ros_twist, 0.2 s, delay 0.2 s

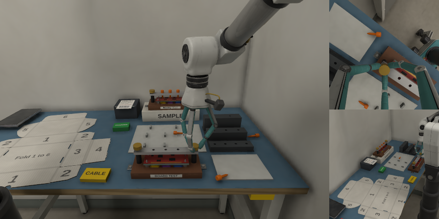R 282 -468 82, -1 0 -100, -18 98 1, 21, tips 0 -16 198, 15 8 199, -14 10 198. Base. Camera -218 -435 435, 91 11 -41, 10 -99 -4

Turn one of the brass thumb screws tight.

twist: {linear: {x: 0.000, y: 0.000, z: 0.000}, angular: {x: 0.00, y: 0.00, z: -0.02}}
gripper: {position: 0.037}
thumb: {thumb_x: 0.000, thumb_y: -0.005, thumb_z: 0.000}
index: {index_x: 0.000, index_y: 0.000, index_z: 0.000}
middle: {middle_x: 0.000, middle_y: 0.000, middle_z: 0.000}
cmd_vel: {linear: {x: 0.000, y: 0.000}, angular: {z: 0.00}}
